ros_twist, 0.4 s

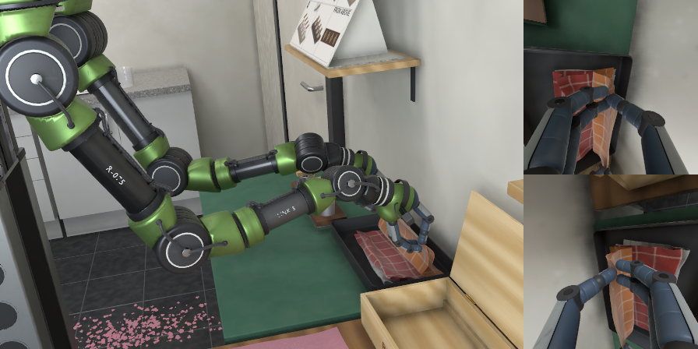R 756 -128 97, 48 -1 -88, -88 2 -48, 0, tips 0 -1 142, 12 15 145, -12 14 145. L 747 78 96, 49 -1 -87, 87 -1 49, 0, tips 0 3 144, 12 -11 143, -12 -7 147. Base. Camera 281 -1095 695, 14 92 -37, 98 -19 -10

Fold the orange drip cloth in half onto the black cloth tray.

right_twist: {linear: {x: -0.002, y: -0.001, z: -0.003}, angular: {x: 0.00, y: 0.00, z: 0.00}}
right_gripper: {position: 0.000}
right_thumb: {thumb_x: 0.000, thumb_y: 0.000, thumb_z: 0.000}
right_index: {index_x: 0.000, index_y: 0.000, index_z: 0.000}
right_middle: {middle_x: 0.000, middle_y: 0.000, middle_z: 0.000}
left_twist: {linear: {x: -0.002, y: 0.001, z: -0.004}, angular: {x: 0.00, y: 0.00, z: 0.00}}
left_gripper: {position: 0.000}
left_thumb: {thumb_x: 0.000, thumb_y: 0.000, thumb_z: 0.000}
left_index: {index_x: 0.000, index_y: 0.000, index_z: 0.000}
left_middle: {middle_x: 0.000, middle_y: 0.000, middle_z: 0.000}
cmd_vel: {linear: {x: 0.000, y: 0.000}, angular: {z: 0.000}}
